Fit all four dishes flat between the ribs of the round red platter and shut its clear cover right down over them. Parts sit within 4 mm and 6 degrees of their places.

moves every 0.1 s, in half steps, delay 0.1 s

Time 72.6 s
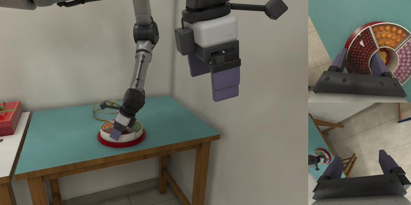C521 R524527344521596516519512403094e433486330 L458619466456590506515500599063e489518518

L500508500
L502506501
hold
hold
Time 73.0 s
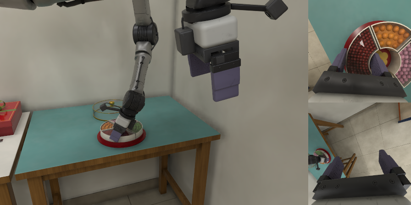C521 R524527344521596516519512403094e433486330 L458621466456590506515500599063e489518516

L500502500500500500516
hold
hold
hold
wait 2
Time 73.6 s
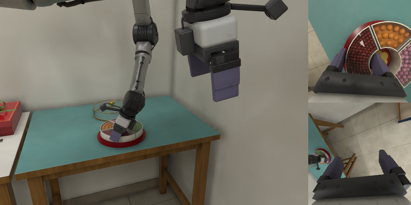C521 R524527344521596516519512403094e433486330 L458621466456590506515500599073e489518516

hold
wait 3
L500482500
L500462504
L497442519500506500500
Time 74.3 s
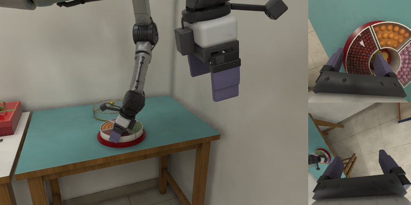C521 R524527344521596516519512403094e433486330 L458620466456590506515500599079e489518517

L493432532500510500500e527472554
L485436557500514500500
L479446583500518500500
L474460601502520501500
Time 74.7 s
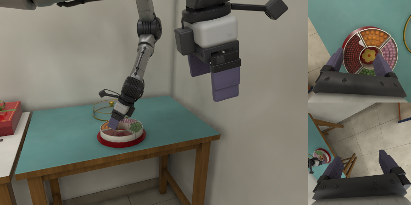C521 R524527344521596516519512403094e433486330 L457608471457590508520500598079e493512529

L474474606502520501500
L475486604500520500500
L474492607500520500500
L475496608500520500500
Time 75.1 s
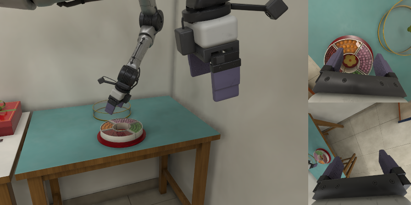C521 R524527344521596516519512403094e433486330 L452600492459590515534500594079e495503542

L475498608500520500500
L474500607500520500500
L474500606500520500500e500472527
L476500607500520500500
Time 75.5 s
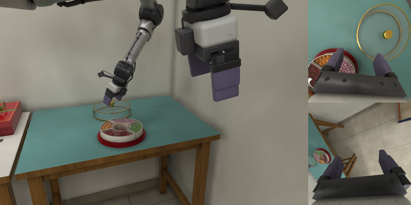C521 R524527344521596516519512403094e433486330 L445600519462590522549500587079e494495551

L478502603500518500500
L477510591500514500500
L482518572500510500500
L489526539500506500500
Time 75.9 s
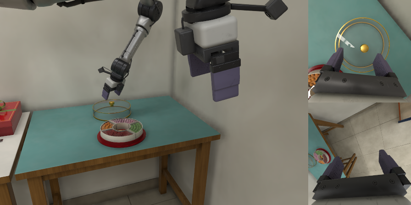C521 R524527344521596516519512403094e433486330 L440601541465590526561500580079e493491555

L497528514
L501520498
hold
hold
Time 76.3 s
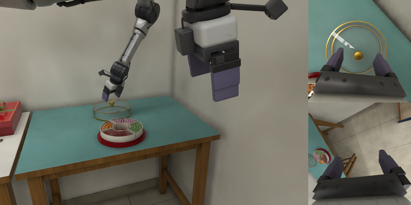C521 R524527344521596516519512403094e433486330 L439606546466590527563500578079e490493554

hold
L500508500500500500472
L499518502
L500528500
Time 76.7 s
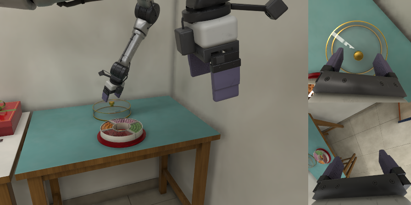C521 R524527344521596516519512403094e433486330 L439607546466590527563500578079e489494553

L501532498
L501526498
L500518500
L502510501
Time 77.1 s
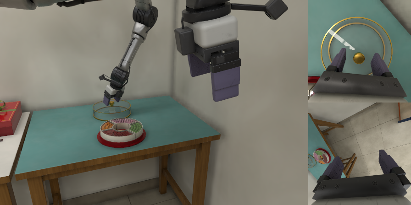C521 R524527344521596516519512403094e433486330 L439613546466590527563500578063e487498550

hold
hold
hold
L500500500502500501474
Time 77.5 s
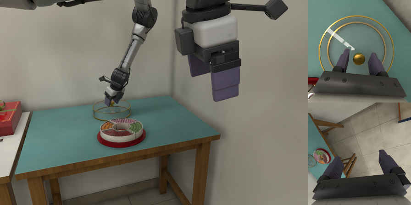C521 R524527344521596516519512403094e433486330 L439614546466590527563500578051e487499549

hold
L500500500500500500500
hold
hold
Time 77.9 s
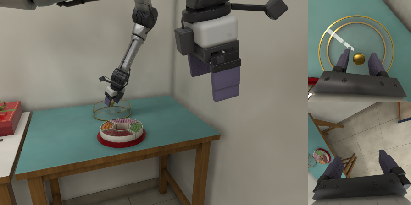C521 R524527344521596516519512403094e433486330 L439614546466590528563500578048e487499549

hold
hold
hold
hold
L500500500500500500496
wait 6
L501484498500496500500
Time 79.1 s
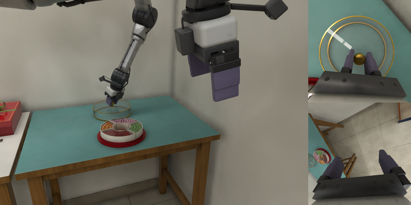C521 R524527344521596516519512403094e433486330 L439614546466590528563500578029e487499549

L501466494500492500500
L504446487500488500500
L511436470500486500500e534460530
L519436444500482500500e539466520
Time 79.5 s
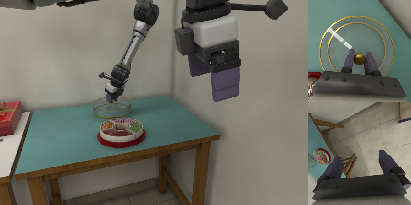C521 R524527344521596516519512403094e433486330 L439609545465590526559500580029e489494553

L524446425500480500500
L528460411500478500500
L532474404500478500500
L532486400499478502500
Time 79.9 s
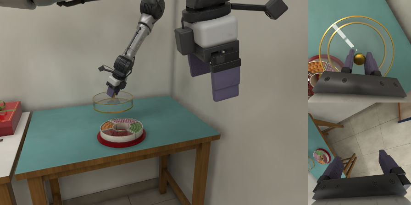C521 R524527344521596516519512403094e433486330 L444595530461590521546499589029e496489556

L533494398499478502500
L534498401500478500500
L534500401500478500500
L534502401498478499500e506534465
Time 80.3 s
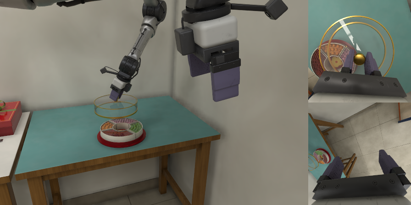C521 R524527344521596516519512403094e433486330 L451593511458590515532500595029e499493551

L532504404498480499500
L527510418500484500500
L521516435500488500500
L515522461
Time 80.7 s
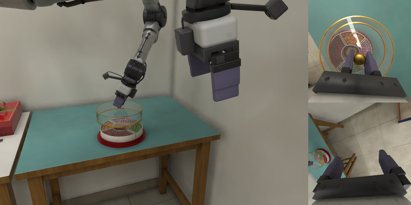C521 R524527344521596516519512403094e433486330 L458594489456590508517500599029e499500543

L508522484
L502518496
L500512500
L500508500
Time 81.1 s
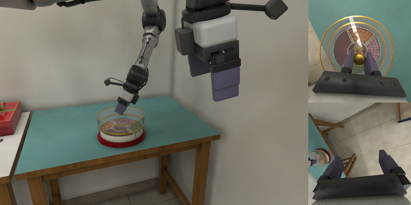C521 R524527344521596516519512403094e433486330 L461599482456590506513500599029e498504539

hold
L499502502
hold
hold
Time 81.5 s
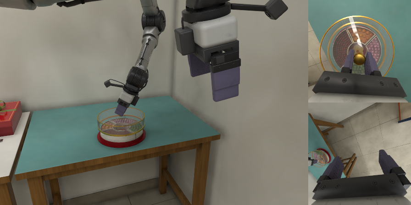C521 R524527344521596516519512403094e433486330 L461601482456590506513500599029e498505538

hold
L501506498
L501514498
L499520497
L500524500502498501500
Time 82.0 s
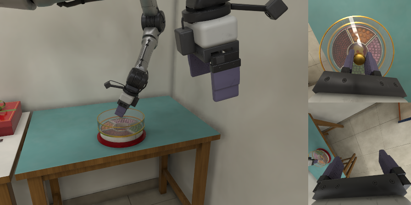C521 R524527344521596516519512403094e433486330 L461602482456590506513500599029e497506537

L500524500
L502522501
L502518501
L500514500
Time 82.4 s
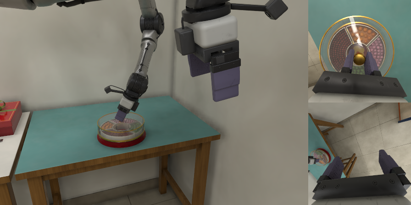C521 R524527344521596516519512403094e433486330 L461607482456589506513499599029e496508535

L498510499
L500510500
L502510501
L502508501
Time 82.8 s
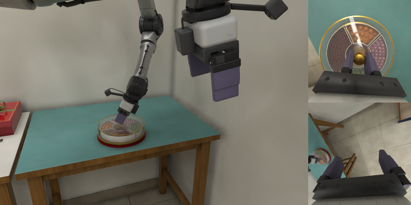C521 R524527344521596516519512403094e433486330 L460611482456589506513499599029e495509533

L500506500
L500506500
hold
hold
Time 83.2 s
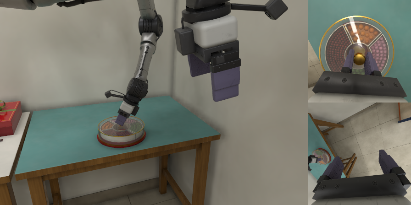C521 R524527344521596516519512403094e433486330 L461612482456589506513500599029e494510532

L500502500500500500523
hold
hold
hold
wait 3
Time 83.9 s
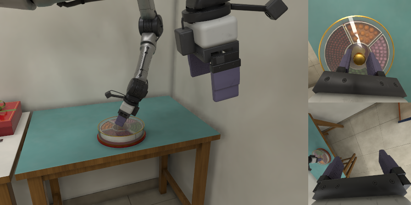C521 R524527344521596516519512403094e433486330 L461613482456589506513500599046e494510532

hold
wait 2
L500482500
L500464500
L504448502
